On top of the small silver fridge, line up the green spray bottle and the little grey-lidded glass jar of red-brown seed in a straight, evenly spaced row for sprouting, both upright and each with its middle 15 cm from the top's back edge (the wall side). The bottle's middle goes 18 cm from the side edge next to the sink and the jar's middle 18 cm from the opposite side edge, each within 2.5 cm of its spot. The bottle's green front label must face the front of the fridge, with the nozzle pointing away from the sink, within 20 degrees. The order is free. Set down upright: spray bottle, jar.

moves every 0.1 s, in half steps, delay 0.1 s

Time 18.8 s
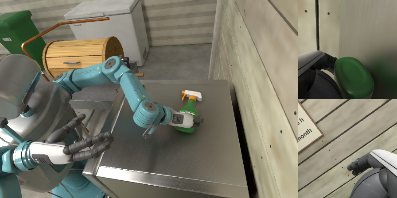C545 R450578309565517574576493435096t515488623i521606624m504606625e404621237 L514642354523575562406501534079t514498624i522405625m504404626e446600397

L500496502491500505500t501512500i499493500m500490500
L499494506483500508500t501512499i499494500
L501490510473500508500i499495499
L500490512468500511500i500497499
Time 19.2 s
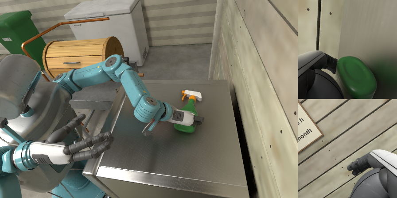C545 R450578309565517574576493435096t515488623i521606624m504606625e404621237 L513641354520581555406500534096t515511623i521396625m504394626e446599400

L500488512466500513500
L500490512464500513500
L500492512464498513500
L498492512466500513500
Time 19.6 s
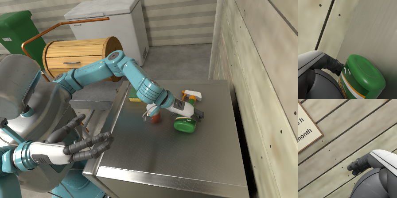C545 R450578309565517574576493435096t515488623i521606624m504606625e403621237 L513639356512594532406501534096t515512623i521396625m504394626e447600410

L498492512466500513500e497508546
L500494514464500513500e497512546
L500496512464500513500e495518546
L500498512466500513500
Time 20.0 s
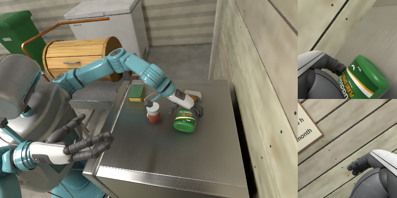C545 R450578309565517574576493435096t515488623i521606624m504606625e404621237 L512638358503600506406500534096t515512623i521396625m504394626e446603420

L500500512466498513500
L500502514464498513500
L500504514464500513500
L500504512466500513500
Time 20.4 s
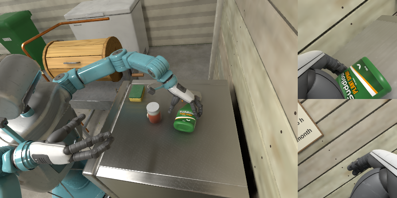C545 R450578309565517574576493435096t515488623i521606624m504606625e404621237 L512638359493598480406500533096t515512623i521396625m504394626e445608429

L500506512466500513500i500497499
L500508512466500513500
L500508512464498513500
L498510512464498513500
